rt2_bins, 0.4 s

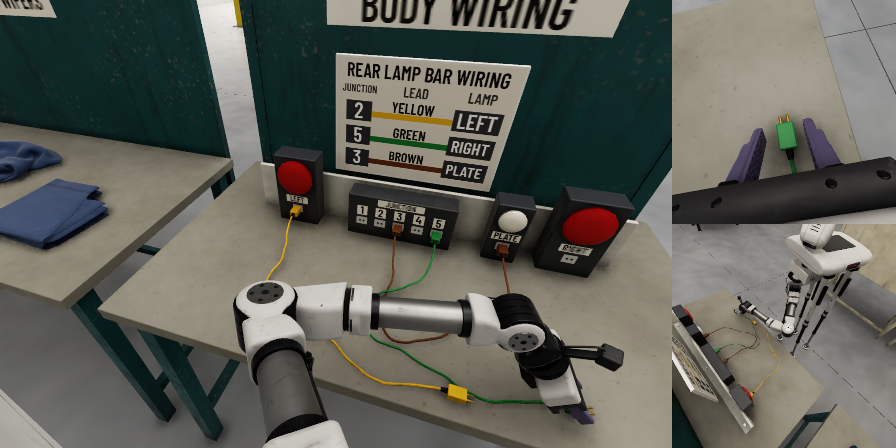R 661 -195 30, 17 -65 -74, -97 -26 1, 46. Base. Camera 246 41 604, 69 38 -62, 48 -88 0

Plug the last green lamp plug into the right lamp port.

0 128 128 120 128 128 125 167 128 128 128
